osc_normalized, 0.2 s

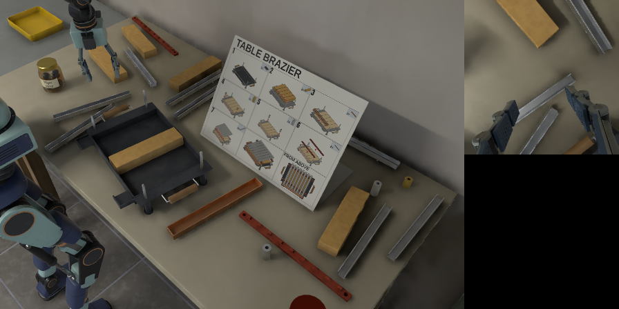R 409 17 110, 7 0 -100, 80 -60 5, 77. Base. Camera -166 -1090 963, 51 47 -72, 68 -73 1

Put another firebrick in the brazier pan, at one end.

[0.149, 0.187, 0.001, -0.017, 0.032, 0.222, -0.11, 0.000, 0.000, 0.000]
